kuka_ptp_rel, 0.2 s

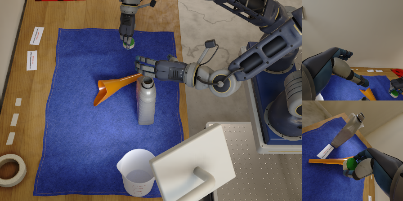R joints -3 53 -34 82 -114 -78 46, 740 -200 180, 0 1 -100, 17 99 1, 20, tips 11 18 104, 11 65 105, 6 38 53, -9 36 47. L joints -5 2 -20 133 -61 -47 100, 668 94 438, 41 -77 -49, -91 -33 -25, 81, tips 13 11 103, 18 -88 105, 4 -90 105, -11 -90 102. Torso joints 555. Camera 732 769 1250, -5 -55 -83, -100 2 5

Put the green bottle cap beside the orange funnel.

R: PTP_REL {A1 -0.39, A2 0.25, A3 0.06, A4 4.21, A5 4.87, A6 5.61, A7 2.05}
R: GRIP(5.6)
L: PTP_REL {A1 0.26, A2 -7.90, A3 0.31, A4 0.78, A5 -0.16, A6 5.94, A7 -0.42}
